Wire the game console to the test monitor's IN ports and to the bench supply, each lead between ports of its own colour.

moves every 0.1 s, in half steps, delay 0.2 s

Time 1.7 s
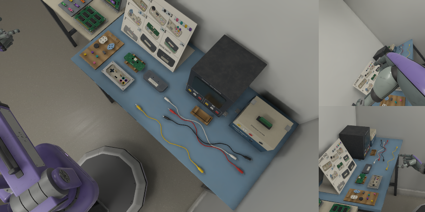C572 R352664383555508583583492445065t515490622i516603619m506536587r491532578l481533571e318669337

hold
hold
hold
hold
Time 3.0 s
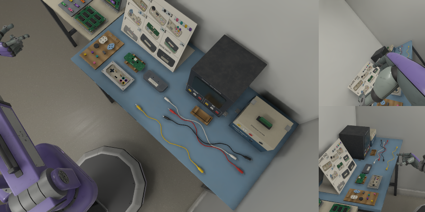C572 R367669377555514582583490445046t515503622i515592621m506536587r491532578l481533571e334672328

R605534466486508507500t501509490i501491487
R607536472486508507500t501509494i502490491
R607534484486510507500t502511496i502490496
R608534494486512507500t501511497i501490499
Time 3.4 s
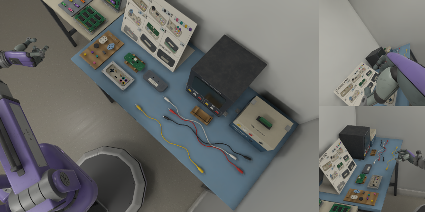C572 R391678369558525578581489443025t516517607i516578606m506536587r491532578l481533571e351675322

R606534502486514509500t501504499i501495500
R608532504486514509500t500502499i500496499
R608532504486514509500t500501500
R612532500488516508500i500498500
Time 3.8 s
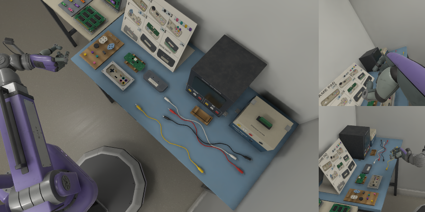C572 R412685368562535570577487438012t517525604i517569605m506536587r491532578l481533571e367677325

R610530494490516508500t500500499i500498499
R612530488490516508500t501506497i502491496m500499497r500499497l501499498
R609530480490518506500t500501500i500499500m500501500r500500499l501500500
R607530476490518506500t501505499i501495499m500500498r500499498l501500499
